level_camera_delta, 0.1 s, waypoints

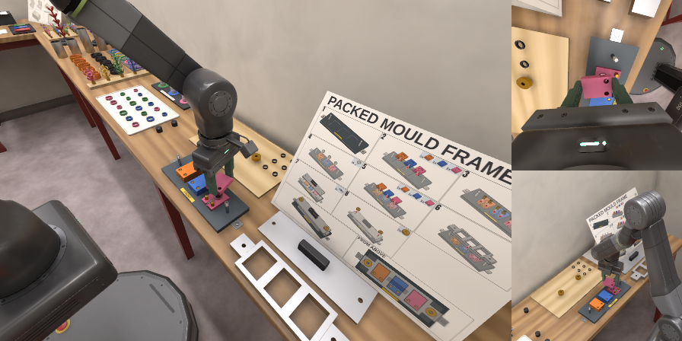R -76 416 389, 0 100 0, -52 0 -86, 55. Camera 482, 1 69 72, 100 -2 0

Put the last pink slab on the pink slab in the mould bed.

R495502492500512500498
